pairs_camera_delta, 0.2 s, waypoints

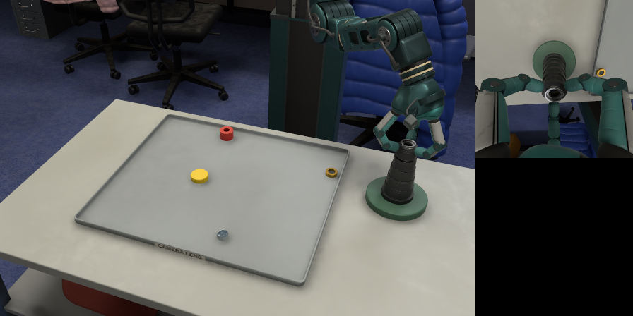R 345 -18 1038, 2 80 60, -57 -48 66, 36, tips 0 -26 135, 24 14 136, -22 13 136. Base. Camera 755, -1 -80 -60

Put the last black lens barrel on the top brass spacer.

position x=+1 y=+1 z=+2 rotation rx=+0.2 ry=+0.7 rz=+0.9 grip=+4 thumb thumb_x=+0 thumb_y=-3 thumb_z=+0 index index_x=+1 index_y=+0 index_z=+0 middle middle_x=-1 middle_y=+1 middle_z=+0 | base forward=+0 left=+0 turn_left=+0.0
